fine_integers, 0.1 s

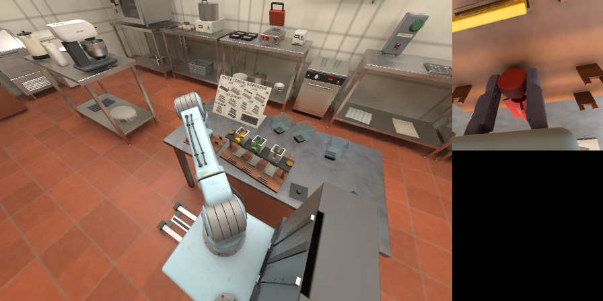R 509 -441 38, 1 0 -100, 100 1 1, 30. Base. Camera -20 118 777, 34 -55 -76, -85 -52 0
50925,-44100,3787,22133,22257,89,3001,0,0,0

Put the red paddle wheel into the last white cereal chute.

50790,-44067,5987,22141,22266,63,69,-10,2,0
